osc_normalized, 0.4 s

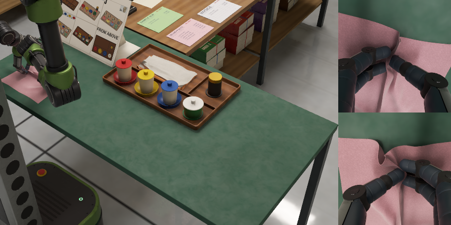R 252 46 798, -1 0 -100, -100 -1 1, 0, tips 0 4 140, 12 15 144, -12 15 144. L 256 209 798, -1 0 -100, 100 8 -1, 0, tips 0 0 143, 12 -14 146, -12 -16 144. Base. Camera -777 -1380 2168, 58 45 -67, 61 -79 -1

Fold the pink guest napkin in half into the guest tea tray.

[0.006, 0.006, 0.119, 0.000, 0.000, 0.000, 1.00, 0.000, 0.000, 0.000, 0.000, 0.000, 0.000, 0.000, 0.000, 0.000, -0.002, -0.003, 0.115, 0.000, 0.000, 0.000, 1.00, 0.000, 0.000, 0.000, 0.000, 0.000, 0.000, 0.000, 0.000, 0.000, 0.000, 0.000, 0.000]
